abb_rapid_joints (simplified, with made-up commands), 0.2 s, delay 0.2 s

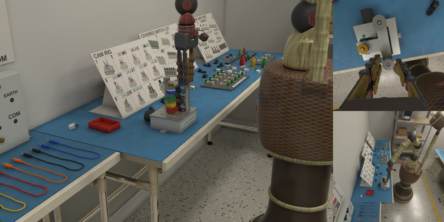R joints -27 2 37 105 0 36 40, 440 211 193, -1 0 -100, -22 -97 1, 36. Torso joints 281. Base. Camera -111 1580 615, 40 -85 -35, -91 -42 -2
MoveAbsJ [-27.2,2.4,36.7,105.0,0.1,36.1,40.0], v10, fine, tool0;
g_MoveTo 36.1;
Set_torso [281.1];
Set_base [0.0,0.0,0.0];

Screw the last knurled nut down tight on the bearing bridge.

MoveAbsJ [-27.2,2.5,36.7,105.0,0.5,36.1,-15.8], v10, fine, tool0;
Set_base [-0.1,0.2,0.0];
